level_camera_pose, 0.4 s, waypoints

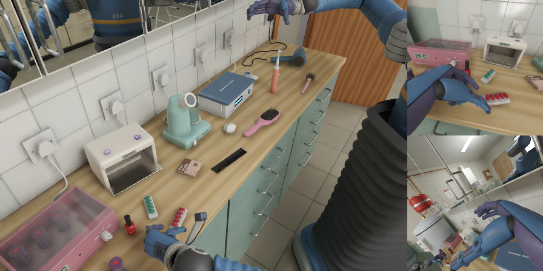R 231 344 1074, -42 15 -89, -90 -14 41, 116, tips 15 -27 139, 23 111 142, 6 111 142, -11 111 137. L -99 709 445, 11 68 72, 99 0 -15, 29, tips 15 -10 144, 15 -71 142, 6 -36 80, -9 -31 70. Camera 1608, -1 64 77, 100 1 0
R558586518458515411410486541116t500500500i500500500m500500500r500500500 L475677361511568572599500485029t500500500i500500500m500500500r500500500

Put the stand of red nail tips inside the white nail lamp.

L478684369511567574599500485027t499498500i500499500m500501499r500500499
